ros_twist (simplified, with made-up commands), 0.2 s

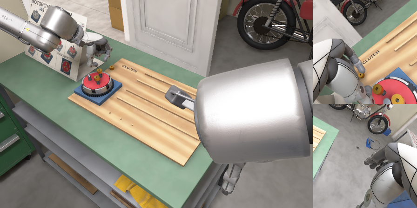R 535 -317 304, 0 0 -100, 100 0 0, 104, tips 9 -10 133, 25 112 135, 7 113 135, -11 113 131. L 615 342 111, 0 -1 -100, -99 -16 0, 17, tips 16 -27 122, 18 -74 123, 7 -47 80, -11 -44 71. Camera 283 -391 659, 45 55 -71, 76 -65 -2

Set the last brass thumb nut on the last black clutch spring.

right_twist: {linear: {x: 0.000, y: 0.000, z: 0.000}, angular: {x: 0.00, y: 0.00, z: 0.00}}
right_gripper: {position: 0.104}
right_thumb: {thumb_x: 0.000, thumb_y: 0.000, thumb_z: 0.000}
right_index: {index_x: 0.000, index_y: 0.000, index_z: 0.000}
right_middle: {middle_x: 0.000, middle_y: 0.000, middle_z: 0.000}
right_ring: {ring_x: 0.000, ring_y: 0.000, ring_z: 0.000}
left_twist: {linear: {x: 0.135, y: 0.115, z: -0.044}, angular: {x: 0.00, y: -0.01, z: 1.12}}
left_gripper: {position: 0.017}
left_thumb: {thumb_x: 0.000, thumb_y: 0.000, thumb_z: 0.000}
left_index: {index_x: 0.000, index_y: 0.000, index_z: 0.000}
left_middle: {middle_x: 0.000, middle_y: 0.000, middle_z: 0.000}
left_ring: {ring_x: 0.000, ring_y: 0.000, ring_z: 0.000}
